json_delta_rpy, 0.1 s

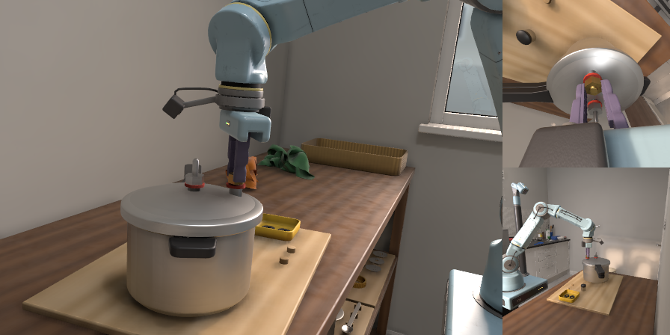R 501 277 193, 1 0 -100, -68 73 0, 20. Camera 220 852 335, 40 -89 -21, -90 -42 8

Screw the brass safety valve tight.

{"arm": {"position": {"x": 0.4, "y": 0.1, "z": 0.0}, "rotation": {"roll": 0.0, "pitch": 0.0, "yaw": 0.2}, "grip": 0.45}}
